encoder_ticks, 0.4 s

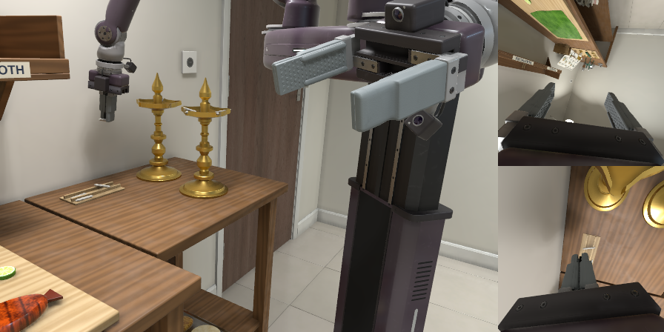R joints 31 66 -1 87 -8 21 -84, 478 -455 209, 9 -11 -99, -86 49 -13, 6. L joints 84 23 47 120 -73 -75 -2, 294 428 376, 94 13 -31, -18 98 -13, 94. Torso joints 928. Base. Camera 447 713 403, -31 -91 -28, -95 30 5
2404,2802,2031,3033,1957,2287,1088,6,3003,2314,2580,3411,1216,1198,2020,94,928,0,0,2048

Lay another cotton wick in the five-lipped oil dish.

2435,2725,2012,3052,2014,2404,1307,0,3003,2314,2580,3411,1215,1198,2021,94,928,0,0,2048
